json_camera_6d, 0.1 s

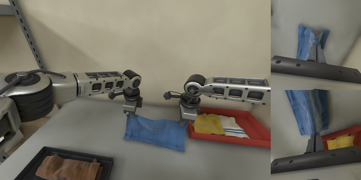R 208 150 522, 1 80 60, 22 -59 78, 2. L -13 124 564, 2 78 62, 21 -61 76, 2. Base. Head -6 32. Camera 512, 0 -85 -52
{"right": {"position": [0.208, 0.150, 0.522], "rotation": [-0.976, -0.122, 0.181, 0.218, -0.587, 0.780], "gripper": 0.002}, "left": {"position": [-0.013, 0.124, 0.564], "rotation": [-0.977, -0.119, 0.176, 0.212, -0.611, 0.763], "gripper": 0.002}, "base": [0.000, 0.000, 0.000], "head": [-0.100, 0.552]}

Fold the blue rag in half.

{"right": {"position": [0.210, 0.121, 0.515], "rotation": [-0.981, -0.105, 0.160, 0.191, -0.616, 0.764], "gripper": 0.004}, "left": {"position": [-0.013, 0.098, 0.554], "rotation": [-0.982, -0.105, 0.158, 0.188, -0.641, 0.744], "gripper": 0.002}, "base": [0.000, 0.000, 0.000], "head": [-0.099, 0.552]}
